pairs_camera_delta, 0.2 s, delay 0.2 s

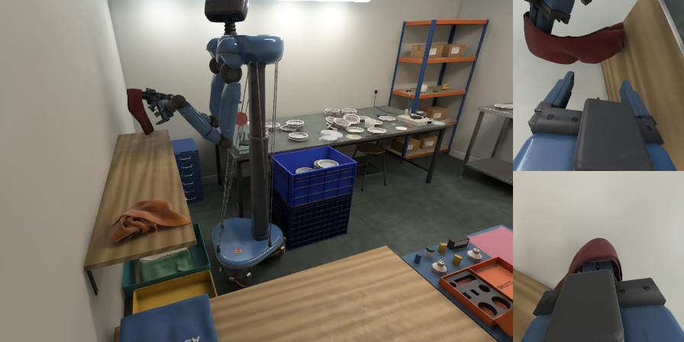R -715 -451 1642, -75 1 -66, -39 -82 43, 8. L -569 -314 1573, -77 17 62, 37 91 21, 87. Base. Camera 1676, -2 -90 -44

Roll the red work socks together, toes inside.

R: position x=+1 y=+7 z=+1 rotation rx=-11.5 ry=-1.7 rz=-9.0 grip=-7 | L: position x=+0 y=+0 z=+0 | base forward=+0 left=+0 turn_left=+0.0
